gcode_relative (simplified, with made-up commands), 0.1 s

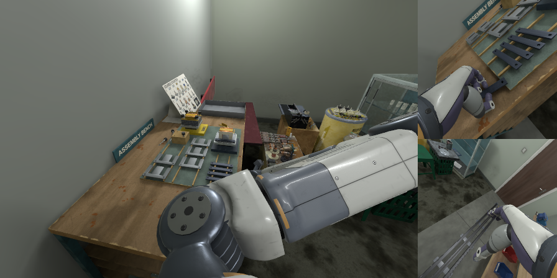R 624 1 275, 0 0 -100, 100 0 0, 96, tips 15 -12 123, 21 106 124, 4 106 125, -13 107 122, -28 104 102. L 171 518 3, 2 11 -99, 85 -53 -4, 5, tips 18 -32 107, 18 -61 108, 6 -44 69, -10 -40 61, -21 -40 55. Base. Head 83 31. Camera 61 89 557, 10 85 -52, 99 -12 0

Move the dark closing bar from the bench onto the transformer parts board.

T2 G91 G1 X0.0 Y-0.1 Z2.3 A0.0 B0.0 C0.0 S0.0
T2 M100 (middle) 0.0 0.0 -1.5
T2 M100 (ring) 0.1 -0.5 -1.5
T2 M100 (little) -0.4 0.1 -0.9
